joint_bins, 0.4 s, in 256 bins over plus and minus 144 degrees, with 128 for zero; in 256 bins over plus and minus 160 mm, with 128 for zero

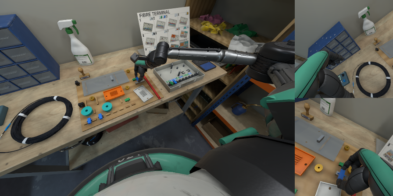R joints 81 55 -90 111 58 -50 61, 504 -102 972, -6 25 -97, 98 18 -1, 13, tips 15 27 124, 15 64 125, 6 45 63, -10 43 56, -22 42 51. L joints 95 86 -42 117 89 -105 37, 361 379 1301, 0 -1 -100, -99 -16 0, 96, tips 15 12 123, 21 -106 124, 4 -106 125, -13 -107 122, -28 -104 102. Torso joints 320. Base. Head -18 52. Camera 95 -22 1365, 54 -19 -82, -30 -95 2

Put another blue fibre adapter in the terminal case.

129 139 127 131 132 128 120 0 129 132 126 129 124 126 128 128 128 128 128 128 128 128 128 128 128 128 128 128 128 128 255 128 128 128 128 128 128 128 128 128 128 128 128 128 128 128 128 128 128 128 128 128
